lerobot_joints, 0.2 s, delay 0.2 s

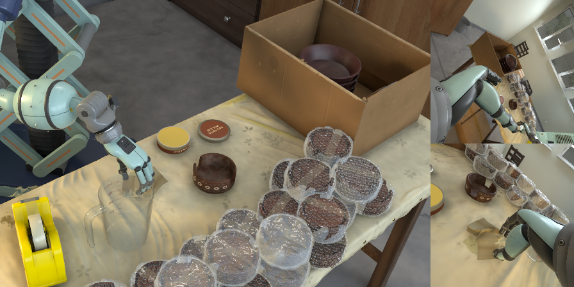R joints -9 50 26 96 44 -67 12, 448 -618 33, 0 -1 -100, 92 -40 0, 40, tips 16 20 125, 21 75 126, 4 75 125, -13 76 122. L joints 54 54 -40 141 59 -54 134, 442 46 363, 5 -99 -12, -92 -10 39, 96, tips 15 12 123, 21 -106 124, 4 -106 125, -13 -107 122. Torso joints 332. Camera 630 -1626 1061, 0 75 -66, 99 7 9
{"right_j1.pos": -9.2, "right_j2.pos": 50.5, "right_j3.pos": 25.8, "right_j4.pos": 95.9, "right_j5.pos": 43.6, "right_j6.pos": -67.3, "right_j7.pos": 12.3, "right_grip.pos": 42, "right_thumb_x.pos": 16.4, "right_thumb_y.pos": 19.7, "right_thumb_z.pos": 124.6, "right_index_x.pos": 21.4, "right_index_y.pos": 75.3, "right_index_z.pos": 125.6, "right_middle_x.pos": 4.2, "right_middle_y.pos": 74.6, "right_middle_z.pos": 124.9, "right_ring_x.pos": -12.7, "right_ring_y.pos": 76.1, "right_ring_z.pos": 121.6, "left_j1.pos": 53.9, "left_j2.pos": 54.3, "left_j3.pos": -40.1, "left_j4.pos": 141.3, "left_j5.pos": 58.9, "left_j6.pos": -53.6, "left_j7.pos": 134.4, "left_grip.pos": 100, "left_thumb_x.pos": 15.0, "left_thumb_y.pos": 11.9, "left_thumb_z.pos": 123.1, "left_index_x.pos": 21.1, "left_index_y.pos": -105.6, "left_index_z.pos": 124.2, "left_middle_x.pos": 4.0, "left_middle_y.pos": -106.2, "left_middle_z.pos": 125.3, "left_ring_x.pos": -12.6, "left_ring_y.pos": -106.9, "left_ring_z.pos": 121.5, "t1.pos": 332.2}

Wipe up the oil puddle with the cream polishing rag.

{"right_j1.pos": -6.1, "right_j2.pos": 47.2, "right_j3.pos": 23.7, "right_j4.pos": 99.9, "right_j5.pos": 28.9, "right_j6.pos": -75.5, "right_j7.pos": 31.5, "right_grip.pos": 43, "right_thumb_x.pos": 16.5, "right_thumb_y.pos": 19.2, "right_thumb_z.pos": 124.5, "right_index_x.pos": 21.4, "right_index_y.pos": 75.5, "right_index_z.pos": 125.6, "right_middle_x.pos": 4.2, "right_middle_y.pos": 74.7, "right_middle_z.pos": 124.9, "right_ring_x.pos": -12.8, "right_ring_y.pos": 76.8, "right_ring_z.pos": 122.3, "left_j1.pos": 53.9, "left_j2.pos": 54.4, "left_j3.pos": -40.1, "left_j4.pos": 141.4, "left_j5.pos": 58.9, "left_j6.pos": -53.6, "left_j7.pos": 134.4, "left_grip.pos": 100, "left_thumb_x.pos": 15.0, "left_thumb_y.pos": 11.9, "left_thumb_z.pos": 123.1, "left_index_x.pos": 21.1, "left_index_y.pos": -105.6, "left_index_z.pos": 124.2, "left_middle_x.pos": 4.0, "left_middle_y.pos": -106.2, "left_middle_z.pos": 125.3, "left_ring_x.pos": -12.6, "left_ring_y.pos": -106.9, "left_ring_z.pos": 121.5, "t1.pos": 332.3}
